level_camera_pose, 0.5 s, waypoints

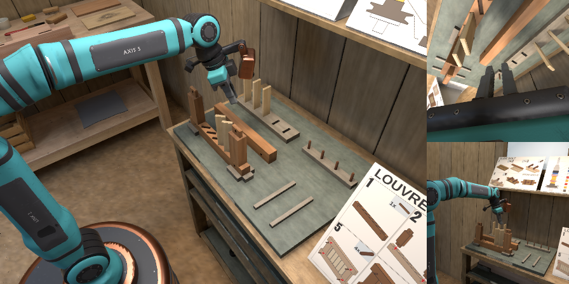R 10 545 745, 34 94 -3, 10 0 100, 15. Base. Camera 771, -6 70 72, 100 9 0
R503636436534594497510500600015 B500500500

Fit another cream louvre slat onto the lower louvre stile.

R533644469529594518447500585024
